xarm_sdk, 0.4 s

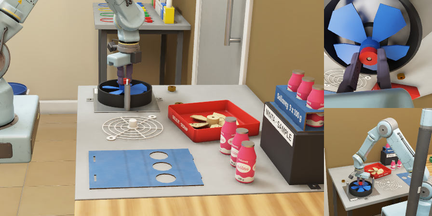R 457 263 70, 0 0 -100, 72 69 0, 28. Base. Camera 319 -1387 572, 14 93 -34, 99 -14 4
arm.set_servo_cartesian([457.3, 263.2, 70.0, -179.9, -0.2, 133.8])
arm.set_gripper_position(335)
base.move(0.0, 0.0, 0.0)

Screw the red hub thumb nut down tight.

arm.set_servo_cartesian([463.5, 252.9, 68.9, -179.4, -0.3, 91.4])
arm.set_gripper_position(154)
base.move(0.0, -0.1, 0.0)
